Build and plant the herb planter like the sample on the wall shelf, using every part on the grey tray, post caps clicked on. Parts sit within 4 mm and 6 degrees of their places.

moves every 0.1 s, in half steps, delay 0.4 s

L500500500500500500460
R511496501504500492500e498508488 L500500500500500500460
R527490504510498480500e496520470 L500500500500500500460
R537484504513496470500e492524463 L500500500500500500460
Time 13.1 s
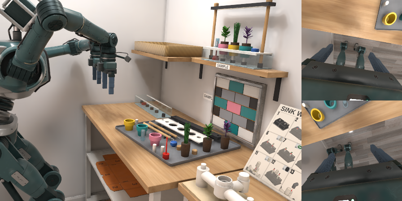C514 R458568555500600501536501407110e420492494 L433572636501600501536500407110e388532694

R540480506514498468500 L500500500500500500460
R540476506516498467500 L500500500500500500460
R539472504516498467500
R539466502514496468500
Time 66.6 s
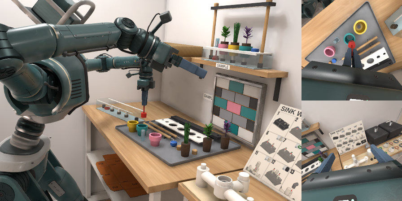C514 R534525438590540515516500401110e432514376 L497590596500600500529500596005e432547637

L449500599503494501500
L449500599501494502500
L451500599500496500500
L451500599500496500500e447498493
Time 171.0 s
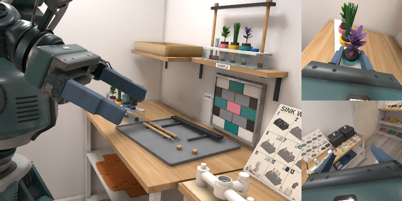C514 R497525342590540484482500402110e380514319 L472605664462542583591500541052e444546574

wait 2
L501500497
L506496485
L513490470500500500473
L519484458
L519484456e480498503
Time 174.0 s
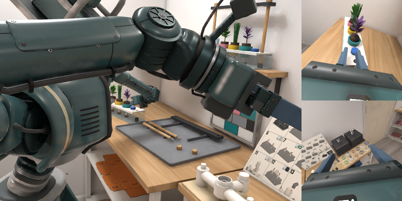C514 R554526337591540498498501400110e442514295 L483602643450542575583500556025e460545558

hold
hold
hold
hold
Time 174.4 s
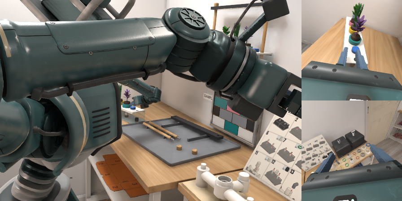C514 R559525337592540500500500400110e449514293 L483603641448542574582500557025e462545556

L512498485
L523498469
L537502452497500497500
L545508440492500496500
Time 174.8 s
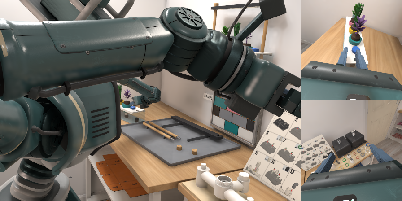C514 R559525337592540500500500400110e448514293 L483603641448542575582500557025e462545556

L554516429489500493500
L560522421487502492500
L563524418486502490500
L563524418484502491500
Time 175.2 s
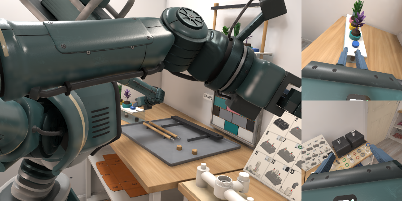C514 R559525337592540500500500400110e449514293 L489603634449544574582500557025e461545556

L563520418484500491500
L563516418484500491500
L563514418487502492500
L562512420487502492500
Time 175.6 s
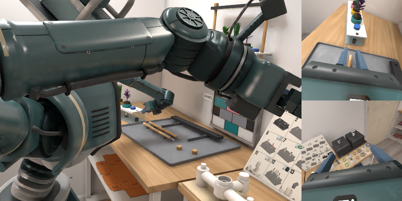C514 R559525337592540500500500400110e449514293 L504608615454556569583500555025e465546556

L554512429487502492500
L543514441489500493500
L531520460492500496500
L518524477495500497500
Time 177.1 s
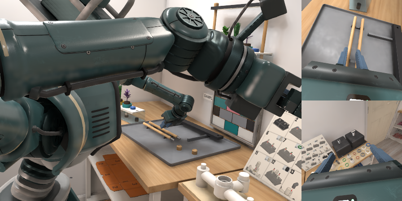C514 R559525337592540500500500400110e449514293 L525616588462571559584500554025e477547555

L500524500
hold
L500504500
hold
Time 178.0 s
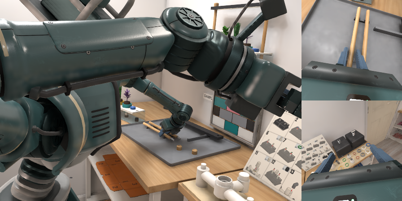C514 R559525337592540500500500400110e449514293 L524626587462571560584500554025e481549554

hold
hold
hold
L500482500
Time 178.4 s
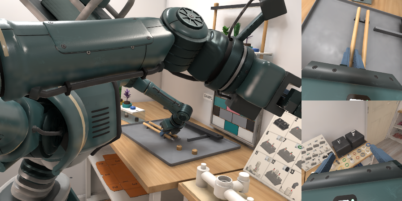C514 R559525337592540500500500400110e449514293 L524626587462571560584500554013e481549554

L496464501
L479452501
L458450501
L435452501
Re500500500 L420456501e407492506
L416454501
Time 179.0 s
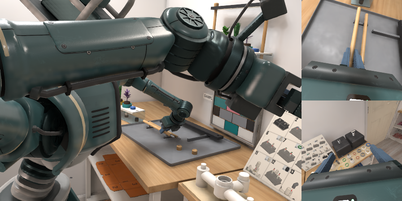C514 R559525337592540500500500400110e449514293 L523621587462571559584500554013e479548554

L420454500
L427458501501500502500
L437468502
L452480501
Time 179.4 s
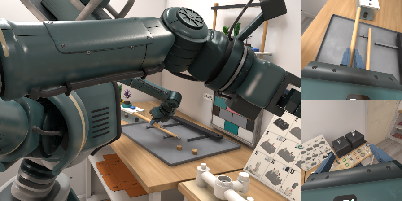C514 R559525337592540500500500400110e449514293 L509611587462571559584500554013e463545556

L465488501
L481494500
hold
hold
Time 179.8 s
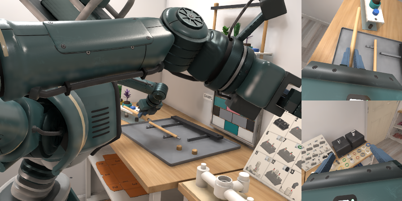C514 R559525337592540500500500400110e449514293 L494603587462571559584500554013e444544554

hold
B499501500
B496504500
B492509500
B488515500
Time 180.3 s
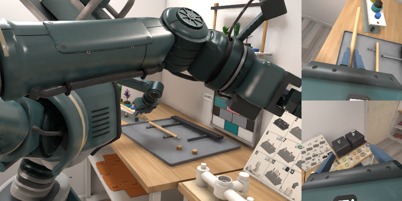C514 R559525337592540500500500400110e449514293 L491602587462571559584500554013e440543553

B484519500
B480523500
B477527500
B475530500
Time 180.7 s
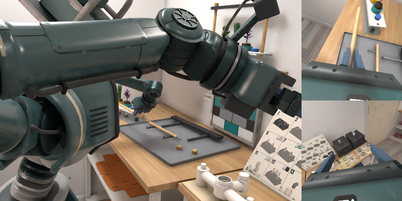C514 R558526339592540500500501400110e447514295 L489602590462571559584500554013e438543555

B473532500
B471535500
B469537500
B468538501
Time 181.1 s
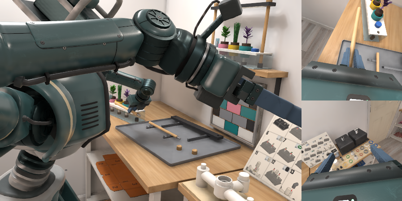C514 R550526351592540500500501400110e440514306 L481602601462571559584500554013e431543565

B468537501
B469537500
B470536500
B471535500
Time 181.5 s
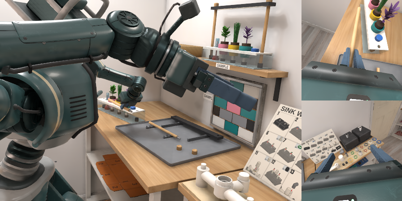C514 R537525369592540500500500400110e426514326 L468602620462571559584500554013e417543585

B473532500
B475530500
B478526500
B481522500
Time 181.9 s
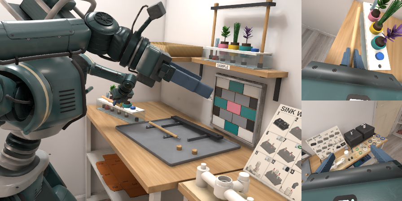C514 R525525386592540500500500400110e415514343 L456602636462571559584500554013e405543602

B485518500
B489514500
B493509500
B496504500
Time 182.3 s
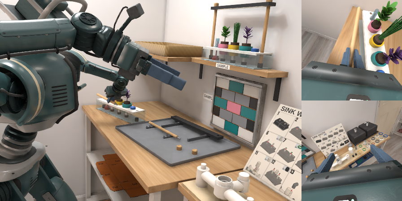C514 R517525399592540500500500400110e406514355 L447602649462571559584500554013e397543614

hold
hold
hold
hold
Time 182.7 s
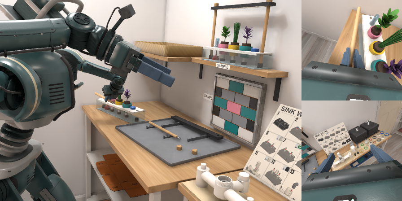C514 R514525403592540500500500400110e403514359 L445602653462571559584500554013e394543619

hold
hold
L494486515
L489474531501498497500
L485468543504494486500
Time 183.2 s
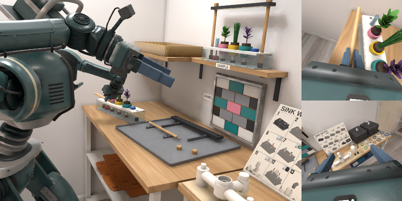C514 R514525403592540500500500400110e403514359 L444602653462571559584500554013e394543619

L486468545506488475500
L486468547506484468500
L487472544506484466500
L487474544505484465500
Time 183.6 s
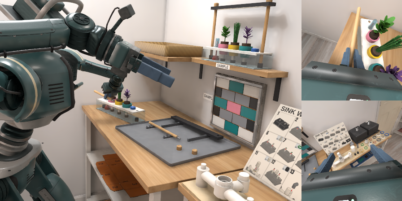C514 R514525403592540500500500400110e403514359 L443599657462571559583498555013e392542618

L489476542505484465500
L488478540504482467500
L490480539502482468500e482526489
L490480539501482466500
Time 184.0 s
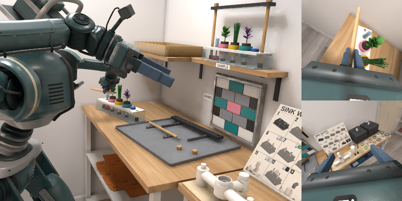C514 R514525403592540500500500400110e403514359 L440593667473576558574478564013e384543615

L490480539501482466500
L489480537502480468500
L491480537500480468500
L491482537499482466500
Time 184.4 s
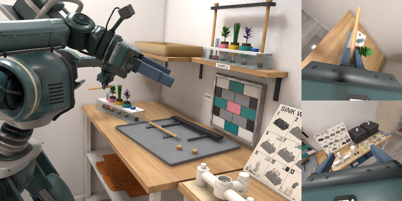C514 R514525403592540500500500400110e403514359 L437588677487581557554458573013e378549612

L491482535497482467500
L489480535497482467500
L491480535497482467500
L490480533495480468500
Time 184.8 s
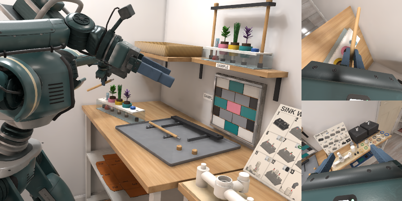C514 R514525403592540500500500400110e403514359 L435584684497583556534448578013e377552611

L492480532494480468500
L493478534494482468500
L492478532493482467500
L492478532491482467500
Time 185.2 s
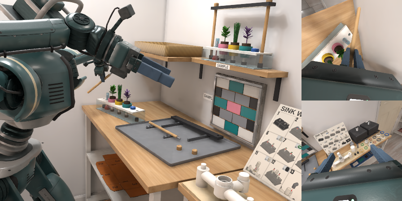C514 R514525403592540500500500400110e403514359 L433580691510583554509445583013e377556610

L492478532492480469500
L493478530490480470500
L493476530490482470500
L493476530489482468500
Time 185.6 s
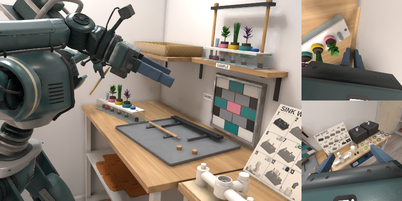C514 R514525403592540500500500400110e403514359 L431575699525582552482452586013e380558612

L493476530487482468500
L494476527485482469500
L494476525486482471500
L494478525486482471500
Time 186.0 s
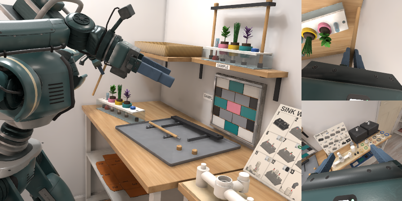C514 R514525403592540500500500400110e403514359 L429570706536579549460466585013e385557615

L493484523486484471500
L496494520488488477500
L497504516490490482500
L499504509
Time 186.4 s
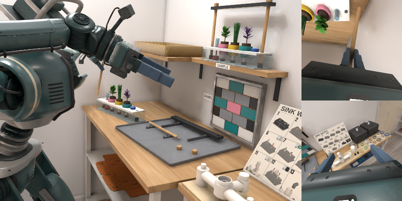C514 R514525403592540500500500400110e403514359 L428565711548575546443486581013e391553618

hold
hold
hold
hold
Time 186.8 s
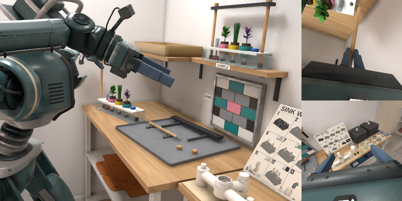C514 R514525403592540500500500400110e403514359 L427565714554571545436500577013e395551619

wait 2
L506500492
L515502482
L520502477
L518502477
L514504480499500498500
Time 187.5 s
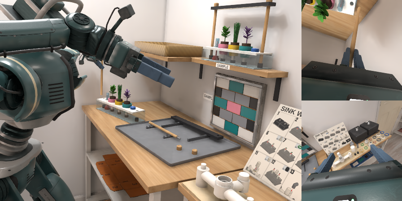C514 R514525403592540500500500400110e403514359 L427565714554571545436500577013e395551619

L510508486
L506510494
L501510497
L500512500
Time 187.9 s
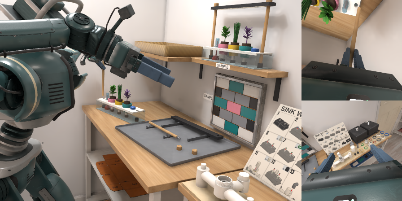C514 R514525403592540500500500400110e403514359 L431566710554571545436499577013e391557617

L500512500
L500508500
L500504500
hold
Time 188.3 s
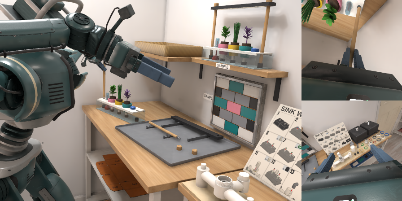C514 R514525403592540500500500400110e403514359 L432568709554571545436500577013e391559616

hold
L500510500
L500524500
L498540501
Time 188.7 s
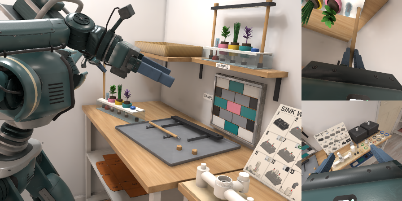C514 R514525403592540500500500400110e403514359 L432569709555571545436500577013e390560616

L498546501
L498550501
L500548500
L498534501
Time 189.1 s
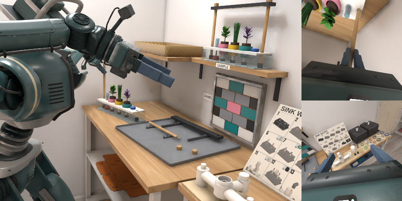C514 R514525403592540500500500400110e403514359 L432573709555571545436500577013e390561616

L500516500
L498504501
hold
L498500501501500502500
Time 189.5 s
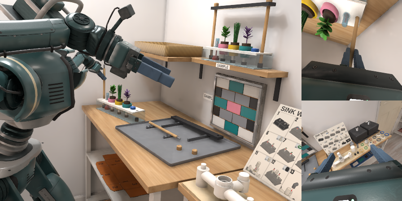C514 R514525403592540500500500400110e403514359 L432584709555571545436500577013e389567614

L500500500
hold
L500500500500500500513
hold
hold
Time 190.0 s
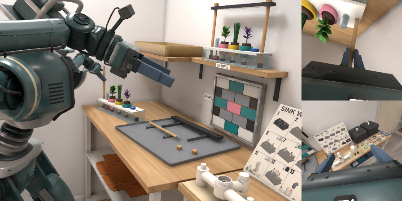C514 R514525403592540500500500400110e403514359 L432584709555571545436500577013e389567614

hold
hold
hold
L489486491
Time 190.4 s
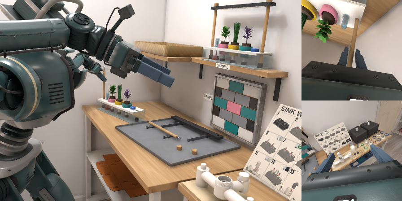C514 R514525403592540500500500400110e403514359 L432584709555571545436500577026e389567614

L478470480501500502500
L483460461504502505500
L497460448505506509500
L517470444508510518500
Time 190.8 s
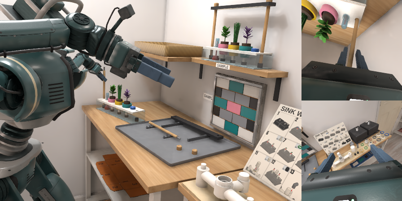C514 R514525403592540500500500400110e403514359 L432584708555571545436500577026e389567614

L534482444513516525500
L547490444514518529500
L553494444515518531500
L557498443513520532500
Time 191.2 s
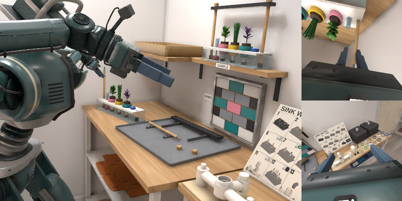C514 R514525403592540500500500400110e403514359 L430576700552572546438495579026e383568610

L561500444510520530500
L565504442510520530500e513480515
L569506441510520530500e521478518
L571508440510520530500e526474521
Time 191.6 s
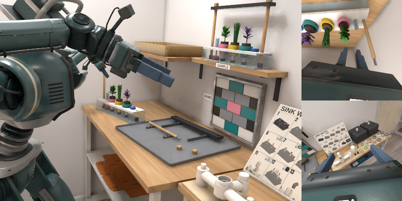C514 R514525403592540500500500400110e403514359 L440573688541577548453473584026e379567609

L572508438508520531500e535470524
L572512438508522531500
L572514438506522532500
L574516437506522532500
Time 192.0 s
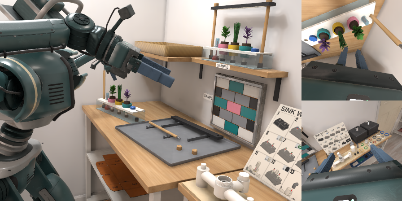C514 R514525403592540500500500400110e403514359 L454574676530582549473458587026e381563611

L576518437504520530500
L575522435504520530500
L573524433504522530500
L572526431502522531500
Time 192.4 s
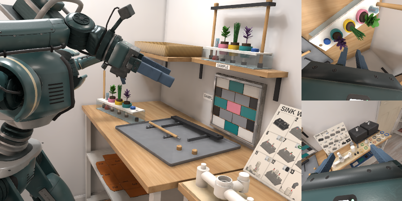C514 R514525403592540500500500400110e403514359 L470577662518585550498449586026e390556617

L574528431502522531500
L574532431500522532500
L573534429500522532500
L571536428500520532500
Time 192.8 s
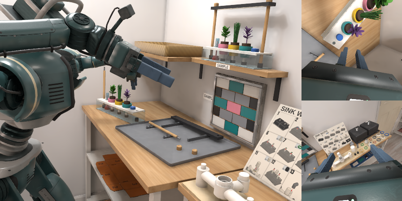C514 R514525403592540500500500400110e403514359 L486581648506586551523449583026e406549621

L568538426498520532500
L567540425496522531500
Re500502500 L565542423498522530500e605494454
L560546423498522530500
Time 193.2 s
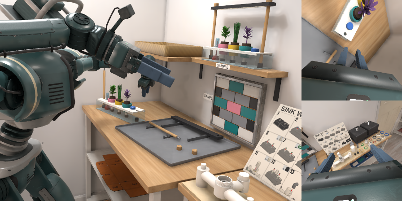C514 R514525403592540500500500400110e403514359 L504589632492585552550458576026e435544620

L560548423496520531500
L554554423494520532500
L550556424493520530500
L542554429492518528500
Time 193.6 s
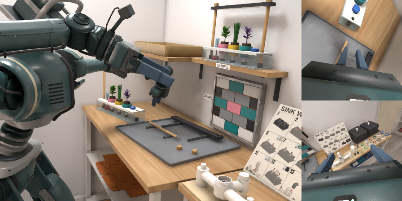C514 R514525403592540500500500400110e403514359 L516596618482583552568472568026e452543613

L534550438494514521500
L523542456496508512500
L514532472
L506518487
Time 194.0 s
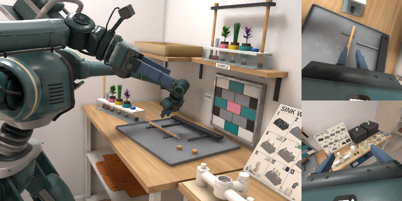C514 R514525403592540500500500400110e403514359 L528608601470580552581492558026e473547598

hold
hold
hold
hold
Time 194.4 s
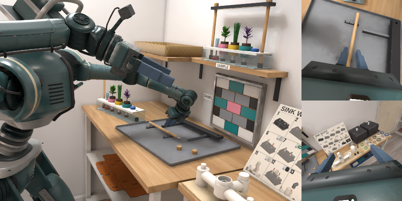C514 R514525403592540500500500400110e403514359 L532616593466579552584501554026e482553586

L499522503
L497544505e502516493
L497550503e503518491
L500538500e504514488
L500522500
hold
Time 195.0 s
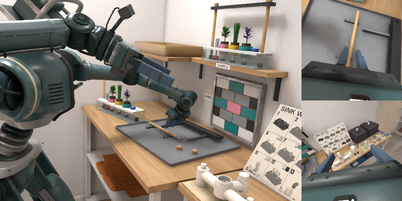C514 R514525403592540500500500400110e403514359 L532617593467579552584500554026e482554586

hold
L500500500500500500474
hold
hold
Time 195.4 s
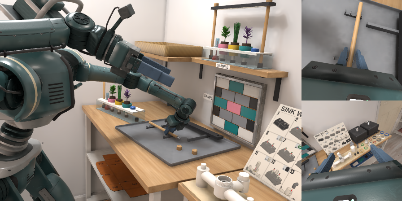C514 R514525403592540500500500400110e403514359 L532626593467579552584500554026e483557583

hold
hold
hold
L500480500
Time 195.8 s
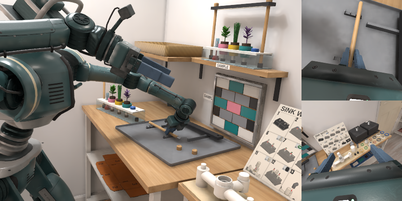C514 R514525403592540500500500400110e403514359 L532626594467579552584500554014e483557583

L499458503
L493436511496500495500
L484424522493500492500
L476416535488496483500
L470416542482494477500
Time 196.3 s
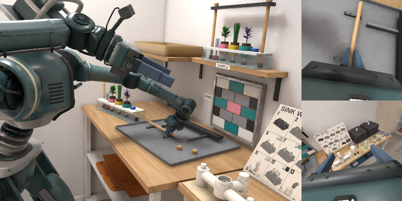C514 R514526403592540500500500400110e403514359 L532624594467579552584500554013e482556584

L466418549478494473500
L467426551476494472500
L467432551476494472500
L467438551477494474500
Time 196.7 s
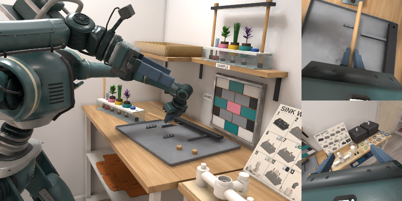C514 R514525403592540500500500400110e403514359 L529609598472584547584497555013e475548596

L469442553477494474500
L469446553475494475500
L469452551475494475500
L470456550475494475500
